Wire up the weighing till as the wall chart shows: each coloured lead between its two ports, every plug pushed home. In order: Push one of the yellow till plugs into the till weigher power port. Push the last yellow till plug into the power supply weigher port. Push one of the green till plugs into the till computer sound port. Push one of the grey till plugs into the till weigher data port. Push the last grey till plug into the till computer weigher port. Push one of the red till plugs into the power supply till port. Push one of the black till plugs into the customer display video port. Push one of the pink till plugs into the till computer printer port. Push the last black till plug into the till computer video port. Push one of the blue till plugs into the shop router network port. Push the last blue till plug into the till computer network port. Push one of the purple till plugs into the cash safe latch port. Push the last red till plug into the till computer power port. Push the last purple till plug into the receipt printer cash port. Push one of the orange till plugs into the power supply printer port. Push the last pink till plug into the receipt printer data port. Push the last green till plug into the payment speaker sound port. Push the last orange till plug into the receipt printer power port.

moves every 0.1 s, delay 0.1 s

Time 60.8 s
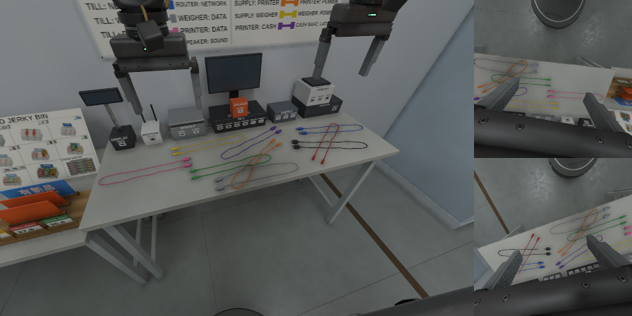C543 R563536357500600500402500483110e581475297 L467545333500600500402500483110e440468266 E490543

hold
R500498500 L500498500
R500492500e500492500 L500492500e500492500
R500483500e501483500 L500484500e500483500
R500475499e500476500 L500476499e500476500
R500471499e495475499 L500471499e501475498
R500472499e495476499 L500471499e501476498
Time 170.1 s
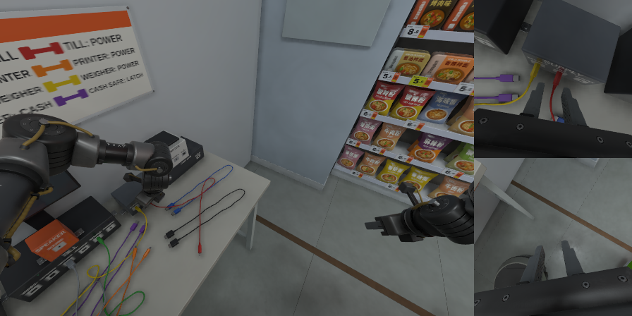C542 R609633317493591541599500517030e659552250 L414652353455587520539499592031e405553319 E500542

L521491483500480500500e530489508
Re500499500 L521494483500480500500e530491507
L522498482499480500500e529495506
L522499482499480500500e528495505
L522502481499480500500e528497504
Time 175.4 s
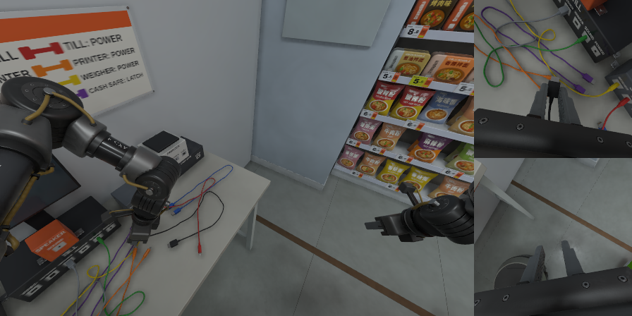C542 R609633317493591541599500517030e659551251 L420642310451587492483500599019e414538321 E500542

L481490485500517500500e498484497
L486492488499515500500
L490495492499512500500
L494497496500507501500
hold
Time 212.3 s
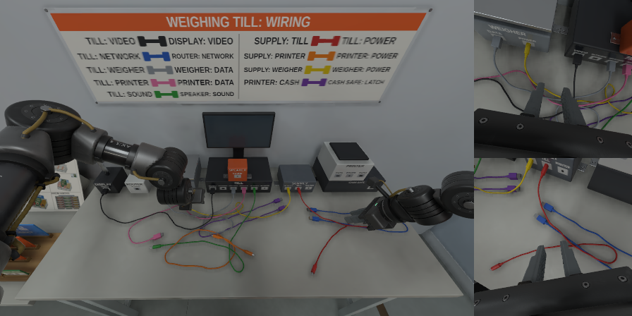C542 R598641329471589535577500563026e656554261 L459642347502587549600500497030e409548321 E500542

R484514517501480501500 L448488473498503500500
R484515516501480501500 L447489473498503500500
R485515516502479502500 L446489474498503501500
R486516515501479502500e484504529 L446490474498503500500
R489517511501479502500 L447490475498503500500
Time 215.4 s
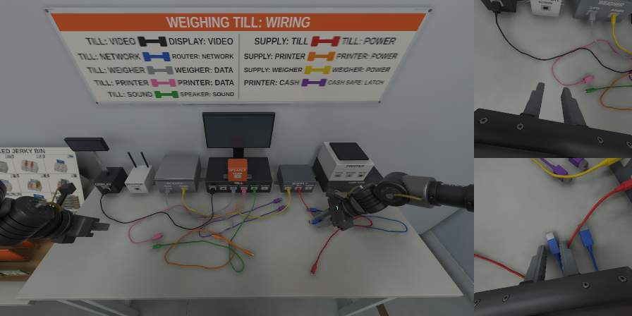C542 R580665336451587510519500598023e641565288 L396632316507591541598500483030e345549253 E500542

R501501503
hold
hold
R501502500500501500492
R501501500500501500492
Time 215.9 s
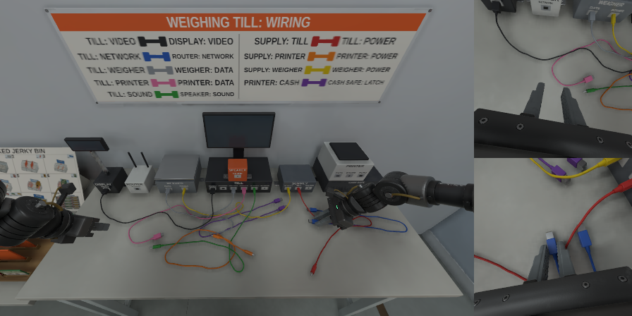C542 R581665337451587510519500598016e640565288 L396632316507591541598500483030e345549253 E500542

R501501500500500500492
R500502500499500500493
R500502500499500500493
R500501500500500499493
hold
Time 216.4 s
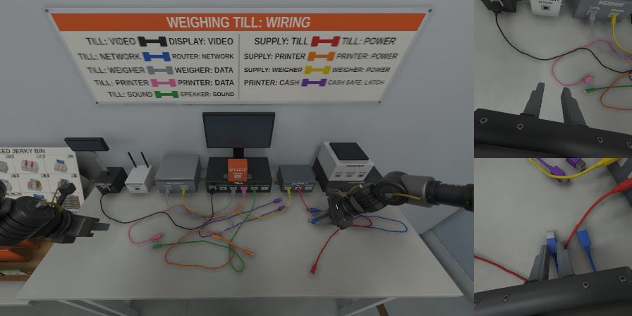C542 R581665337451586510519500598014e640565288 L397632316507591541598500483030e345549253 E500542

hold
hold
R501496499
R500490499
R499482500
R498476501500501501500
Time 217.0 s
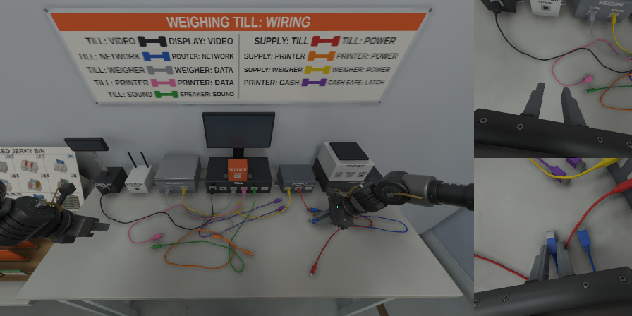C542 R581664337451587510519500598014e641564287 L396632316507591541598500483030e345549253 E500542

R494473501500504501500
R489473501500509500500
R483476502499514500500
R479479502499517500500e500493501
R476482503500518500500e497493505
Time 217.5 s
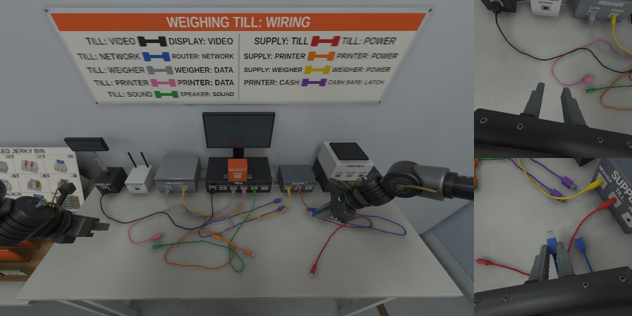C542 R577652338453587515530500595014e643559285 L396632316507591541598500483030e345549253 E500542

R474483503501518500500
R473485502500518500500
R473485502500518501500
R474486502500518500500
R475487503500518500500
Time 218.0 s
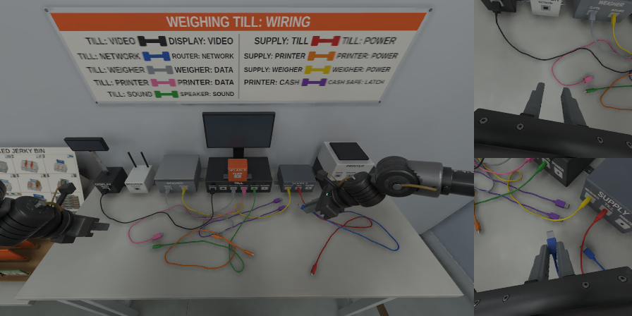C542 R566644339459587528555500583014e641557289 L396632316507591541598500483030e345549253 E500542

R477488503500518500500
R479490502500518500500
R484492501500516500500
R489494501500512500500
R495496501500507500500
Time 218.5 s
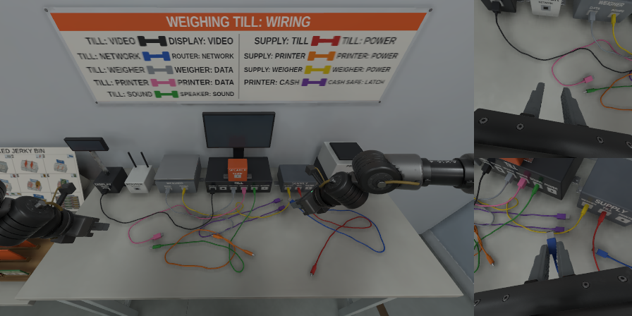C542 R554638340468586539578500563014e632555299 L396632316507591541598500483030e345549253 E500542

hold
hold
hold
B500500502
B500500509
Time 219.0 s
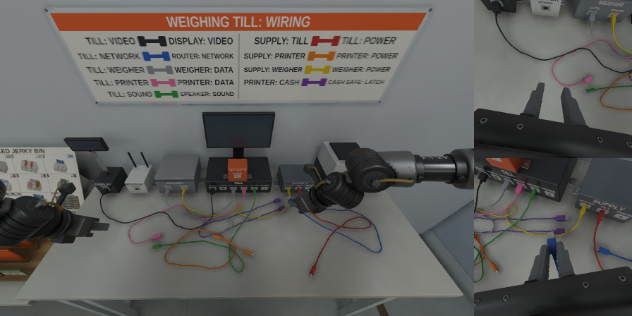C542 R552637340472586542583500556014e629554301 L396632316507591541598500483030e345549253 E500542

B500500519
B500500529
R498500500 L498500499 B500500538
B500500548
B500500556
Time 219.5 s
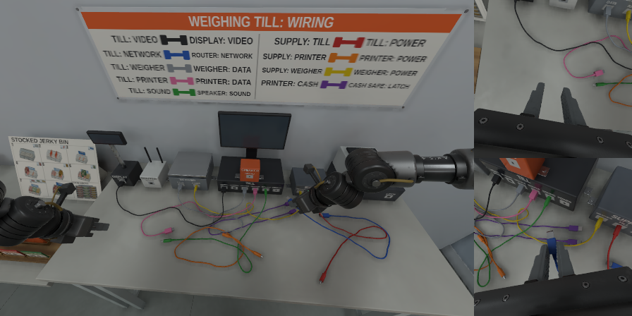C542 R552637340472586542583500556014e631554299 L396632316507591541598500483030e345549256 E500542

L499500499 B500500563
B500500569
B500500574
R499499500 B500500578
L500500499 B500500582
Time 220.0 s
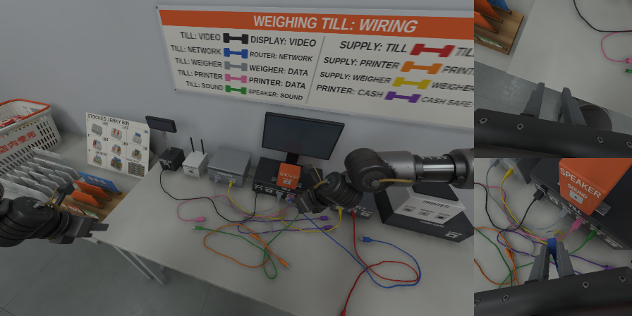C542 R552637340472586542583500556014e632554297 L396632316507591541598500483030e346549257 E500542

R499500500 B500500583
B500500583
B500500582
B500500580
B500500577
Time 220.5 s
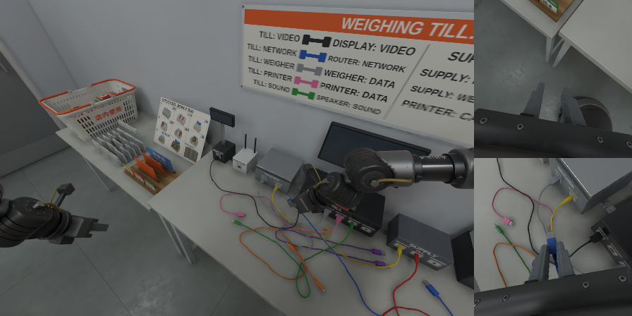C542 R552637340472587542583500556014e632554298 L396632316507591541598500483030e346549257 E500542

B500500572
B500500567
B500500559
R501500499 B500500552
L501499501 B500500544
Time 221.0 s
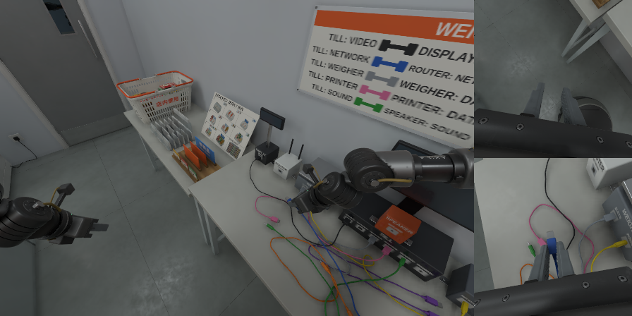C542 R552637340472587542583500556014e631554299 L396632316507591541598500483030e345549255 E500542

B500500534
R502500500 B500500525
L501500500 B500500515
L502500501
hold
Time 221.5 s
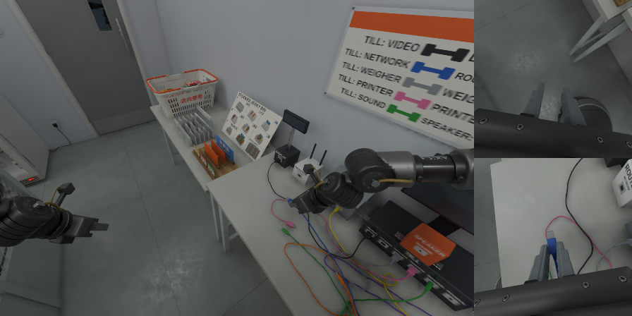C542 R552637340472587542583500556014e630554301 L396632316507591541598500483030e345549252 E500542

R501500500
hold
hold
R500501503500505500500
R500503508500511500500
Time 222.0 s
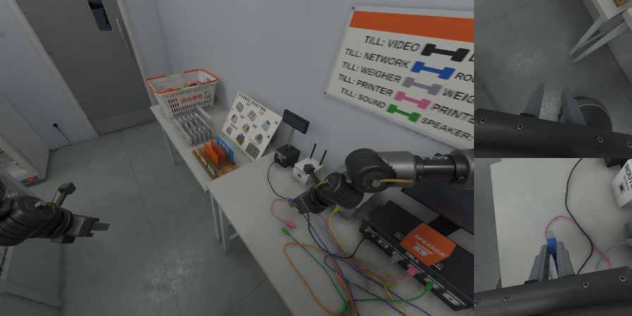C542 R552637340472586542583500556014e629554301 L396632316507591541598500483030e345549253 E500542

R500505514500516500500
R499507518500519500500
R499508521500520500500
R498509523500520499500
R499509525500521499500
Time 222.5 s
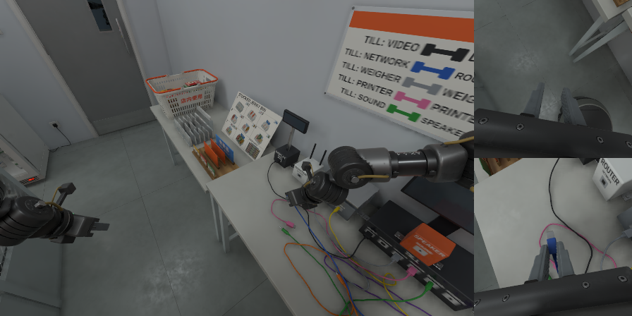C542 R552640348485587548596501530014e621555307 L396632316507591541598500483030e345549253 E500542

R498510525500521500500
R499510525500521500500
R499510525500520500500
R499509524501520499500e467504515
R500510524501520499500e467506513
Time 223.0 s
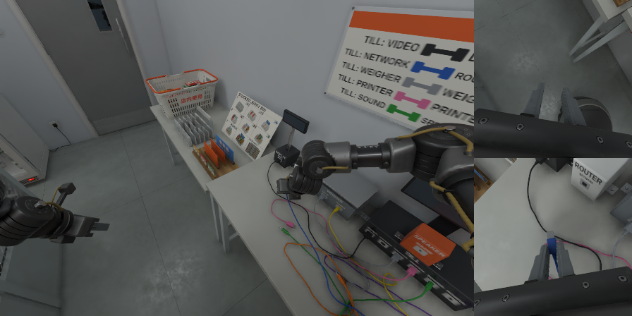C542 R552645361502587550600501495014e606557316 L396632316507591541598500483030e345549253 E500542

R500510524500521500500e466507511
R501510524500521500500
R502510524500521500500
R504511523500520500500
R507511522500520500500
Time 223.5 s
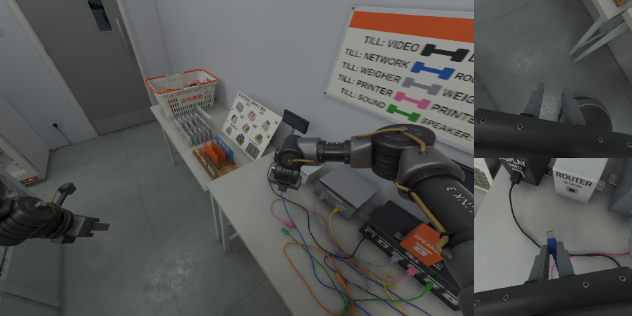C542 R552651373520587546592500460014e590561321 L396632316507591541598500483030e345549253 E500542

R511511520501520500500
R515511518501520500500
R518511515500520500500
R518509511500521499500
R516506508500520499500
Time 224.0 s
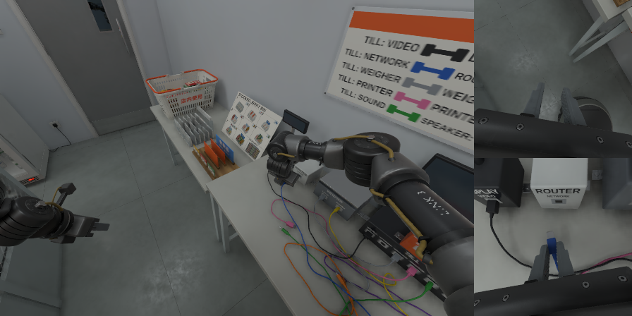C542 R559656382534587536573500431014e578568323 L396632316507591541598500483030e345549253 E500542

R511504505501517500500
R508502503501514500500
R504502501500508500500
hold
R500500500
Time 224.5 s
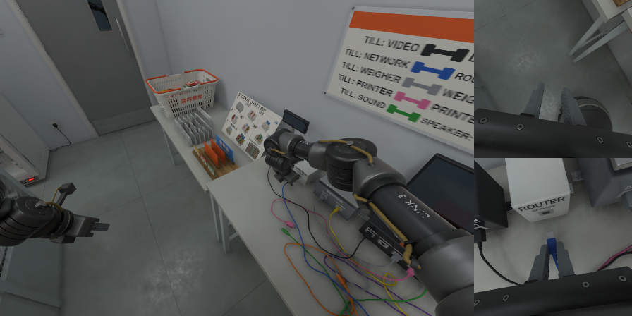C542 R563658383542587528555500416014e568571322 L396632316507591541598500483030e345549253 E500542

hold
hold
hold
hold
R505500503
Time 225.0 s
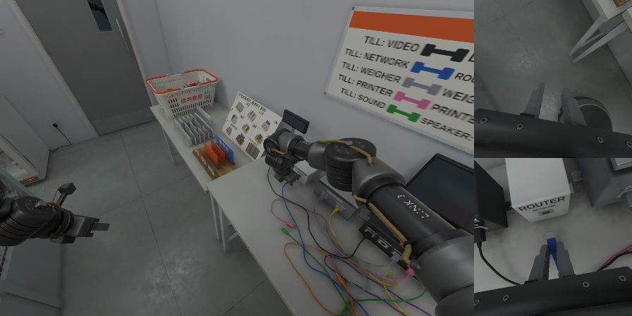C542 R563658383542587527555500416014e568571322 L396632316507591541598500483030e345549253 E500542

R510500506
R514500509
R514500510
R512500508
R509500506
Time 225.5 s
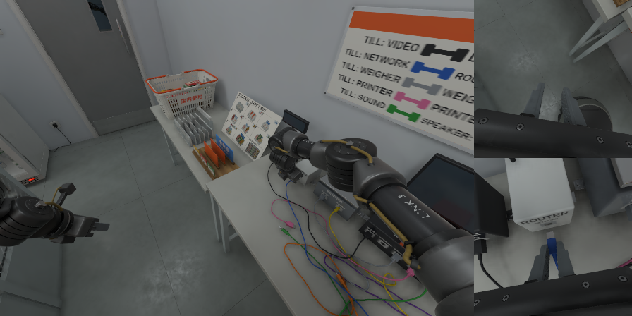C542 R568658387542587527555500416014e568572322 L396632316507591541598500483030e345549253 E500542

R507499504
R506499503
R505499503
R505500503
R505500503
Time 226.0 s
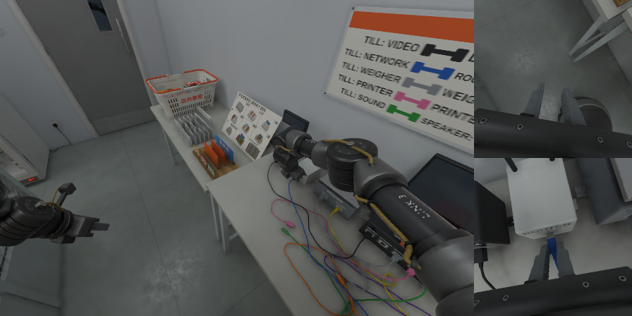C542 R571658389541587527555500416014e569572322 L396632316507591541598500483030e345549253 E500542

R506500504
hold
hold
hold
hold
R507500505
